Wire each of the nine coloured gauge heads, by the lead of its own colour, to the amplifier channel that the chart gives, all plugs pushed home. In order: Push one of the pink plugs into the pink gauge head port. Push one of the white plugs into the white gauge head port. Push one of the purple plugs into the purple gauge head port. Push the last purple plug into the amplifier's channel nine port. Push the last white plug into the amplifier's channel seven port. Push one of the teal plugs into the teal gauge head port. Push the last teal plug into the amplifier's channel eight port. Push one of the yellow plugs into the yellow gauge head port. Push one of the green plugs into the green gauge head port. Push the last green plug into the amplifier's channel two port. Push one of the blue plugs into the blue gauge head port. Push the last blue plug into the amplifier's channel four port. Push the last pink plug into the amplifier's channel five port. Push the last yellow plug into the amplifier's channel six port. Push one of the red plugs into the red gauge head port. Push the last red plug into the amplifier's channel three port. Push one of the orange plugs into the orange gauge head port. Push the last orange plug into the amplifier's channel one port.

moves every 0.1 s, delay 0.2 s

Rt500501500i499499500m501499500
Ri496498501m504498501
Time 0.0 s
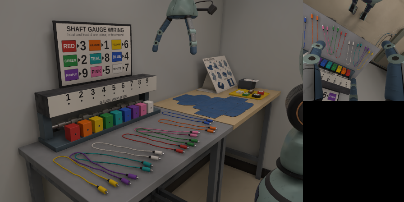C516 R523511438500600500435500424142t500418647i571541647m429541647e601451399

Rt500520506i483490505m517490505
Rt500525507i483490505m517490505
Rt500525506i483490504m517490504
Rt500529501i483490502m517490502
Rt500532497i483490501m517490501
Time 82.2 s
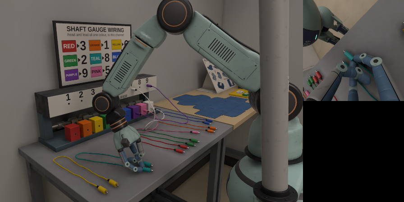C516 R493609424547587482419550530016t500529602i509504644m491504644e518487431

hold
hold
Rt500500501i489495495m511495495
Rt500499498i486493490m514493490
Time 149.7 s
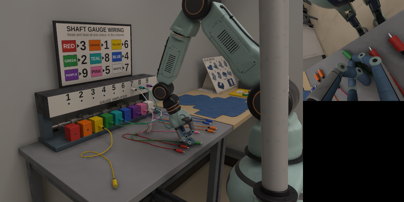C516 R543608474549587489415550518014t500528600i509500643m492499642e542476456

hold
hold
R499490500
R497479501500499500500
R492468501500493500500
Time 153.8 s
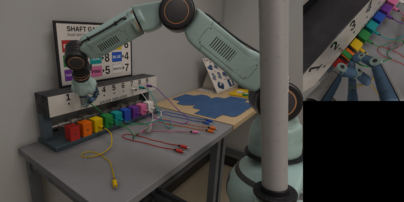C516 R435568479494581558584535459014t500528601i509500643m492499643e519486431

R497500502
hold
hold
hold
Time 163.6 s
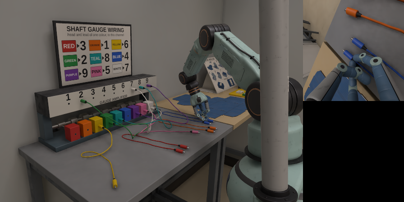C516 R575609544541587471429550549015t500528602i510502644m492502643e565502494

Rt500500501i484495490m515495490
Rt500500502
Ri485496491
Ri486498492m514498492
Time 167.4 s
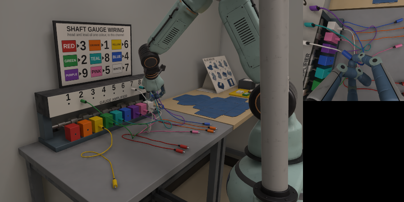C516 R503573510508580559553547429014t500528600i509499643m493499641e553462440

R471542508504474496500
R472537513502482498500
R473530517501492500500
R478520517501497501500
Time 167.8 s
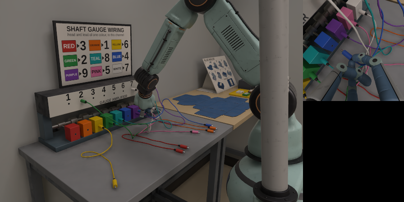C516 R491589511493577563578544455014t500528600i509499643m493499641e541471446

R483511515
R491504510
hold
hold
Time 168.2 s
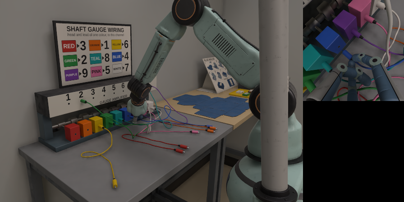C516 R481599518488577563582544462014t500528600i509499643m493499641e533481452

hold
R499499501
R497499502499501499500
R497500503
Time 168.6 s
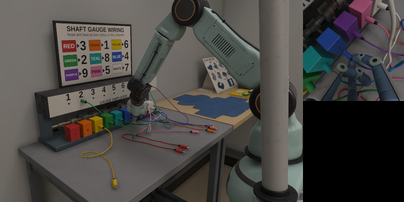C516 R481599519488576563581544462014t500528600i509499643m493499641e533481452

R496500504
R496500504
R496499503
hold
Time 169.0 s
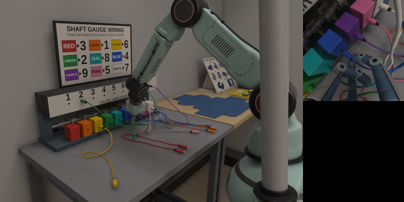C516 R479599520489577563582543461014t500528600i509499643m493499641e532482453

hold
R499500501
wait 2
R497500503
R495500505
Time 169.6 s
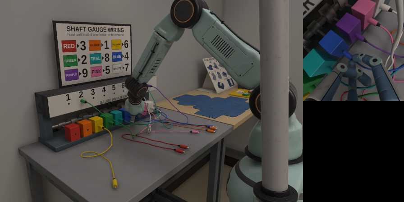C516 R479599520489577563582543461014t500528600i509500643m493500642e532482453

R493499506
R492499506
R492499506
R492500506
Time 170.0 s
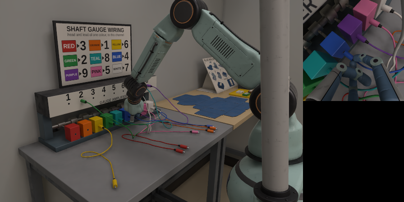C516 R477598521490577563582543461015t500528600i509503643m493503642e531483454

hold
R496500504t500499499
R500501502t500499500
R503502499
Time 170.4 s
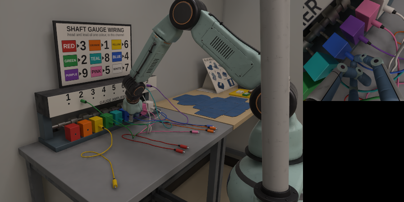C516 R476598522490577563582543461015t500528600i509504643m493505643e531484454

R502502499t500500501
R501501500i486496492m514496492
Rt500501501m514498492
hold
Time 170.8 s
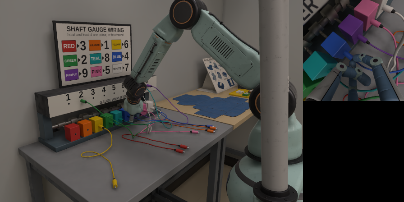C516 R477599522489577563582543461013t500527600i509501643m493501642e531483454

Rt500501502i504503500m495503500
Ri507504499m493504499
Rt500499498i507504499m493504499
Rt500499498i508505500m492505500
Ri504504503m495504503
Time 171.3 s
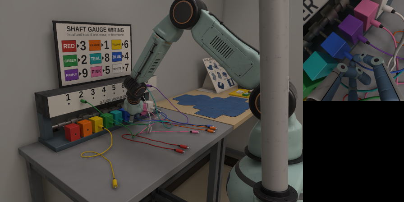C516 R477599522489577563581543461018t500528602i512502642m490503641e531483454

Ri499503504m500502504
Ri496501502m503501502
Rt500500501i497501502m502501503
hold
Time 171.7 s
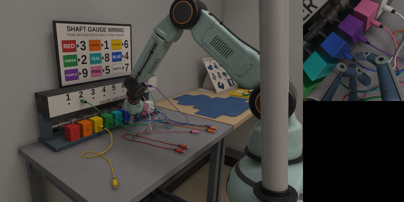C516 R477599522489577563581543461028t500528600i518507643m483507643e531483454

Rt500501502
hold
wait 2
R505494496
R511487491
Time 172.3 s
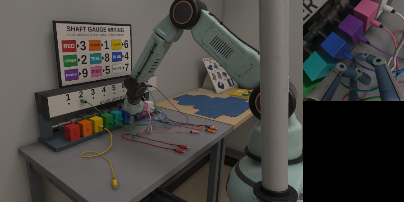C516 R477599522489577563581543461026t500529602i515509646m485508647e531483454

R518478486500503500500
R524474483499508501500
R529474483497517503500
R532476485495526505500
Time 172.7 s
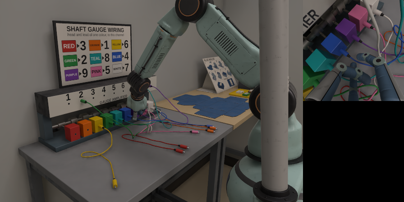C516 R483592517491577563580543459026t500529602i515509646m485508647e535478451

R532480489494530507500
R532484492495532509500
R532488495496533510500
R532491497497532511500
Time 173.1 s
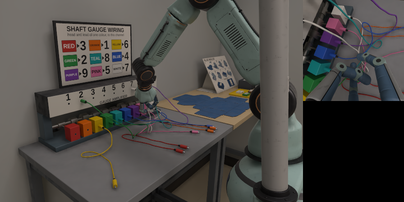C516 R495583512504580559560546434026t500529602i515509646m485508646e544469445

R532493499498532512500
R533495501499532511500
R532498503501531510500
R532500503502531510500
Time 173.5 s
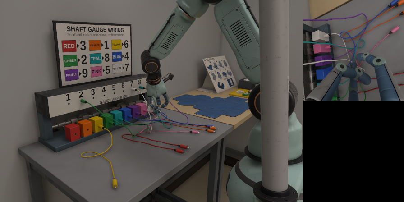C516 R511579510517585549508549413026t500529602i515509646m485508646e551465443

R533502504503532508500
R533503506504533506500
R532505507503533504500
R533507508502532502500
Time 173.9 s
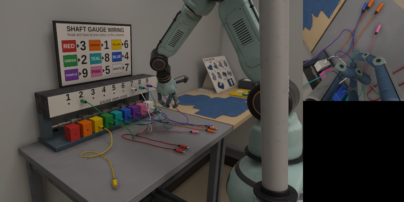C516 R526579512527587542460549423026t500529602i515509646m485508646e555463444

R533509510501533501500
R533511511501533500500
R534513511500532499500
R534515511500532499500
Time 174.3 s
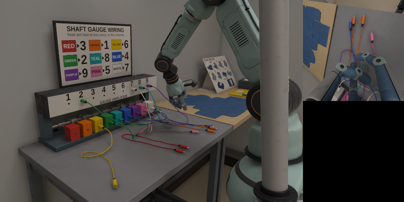C516 R541582516541587527427549453026t500529602i515509646m485508646e555466450

R534518513500532500500
R533521513500531500500
R530523511500527499500
R524523509500522499500
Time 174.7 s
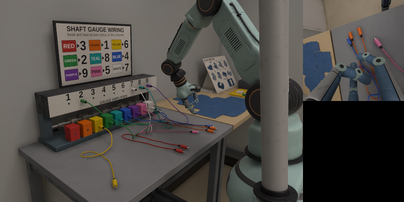C516 R556589520549587504413549492026t500529602i515509646m485508646e555472462

R516522506500514500500
R510519503500507500500
R504511501
hold
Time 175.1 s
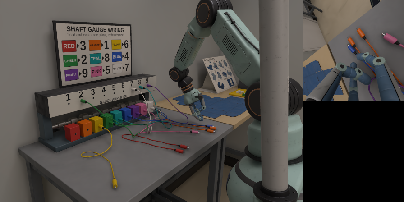C516 R565599523549587490415550517026t500529602i515509646m485508646e557481474

hold
hold
R503502500501504500500
R505503501500509500500
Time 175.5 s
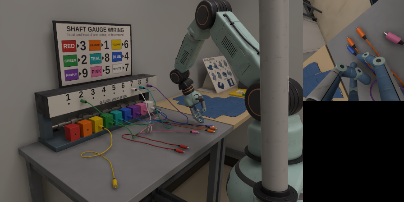C516 R565601523549587490415550517026t500529602i515509646m485508646e557482476

R506504501500511500500
R505505501500510500500
R506506500500506500500
R507508499
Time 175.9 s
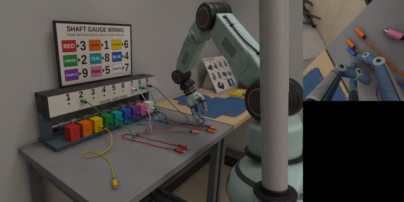C516 R567602524547587484418550528026t500529602i515509646m485508646e558484478

R506507501
R504505503
R503504504
R502504503
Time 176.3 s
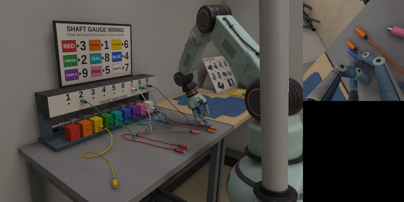C516 R570605524547587482419550531026t500529602i515509646m485508646e559486480

R501506502
R500507501
R500505500i500500501
Rm500502501
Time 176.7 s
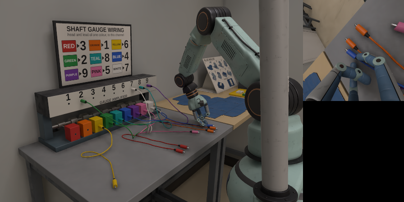C516 R570607525547587482419550531026t500529602i515508646m485508646e559487482

Ri500504502m499504501
Ri501506503m499506502
Ri502508503m499508502
Ri491499499m509500500
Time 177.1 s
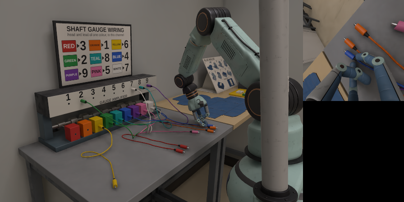C516 R570608525547587482419550531024t500529602i514507646m485507646e559488482

Ri485493491m515493491
Ri486493492m513493492
Ri490496494m508497495
Ri491500496m506502498
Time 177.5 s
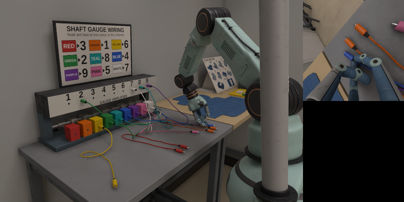C516 R570608525547587482419550531017t500529602i509505645m491506645e559488482

Ri490499495m506502498
hold
Rt500499498i490497494
hold
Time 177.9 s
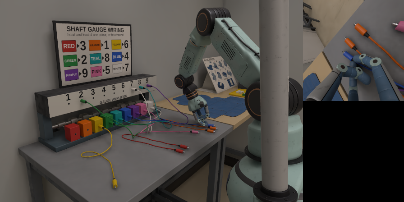C516 R570608525547587482419550531016t500529602i508503644m490504644e559488482

hold
hold
hold
Ri486493490m515493491
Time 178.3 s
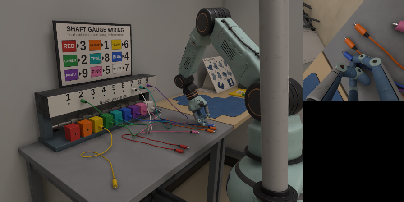C516 R570608525547587482419550531015t500528600i506503643m490504644e559488482

Rt500500501
Rt500501502i487495491
Ri487499493m514498492
Rm513499493
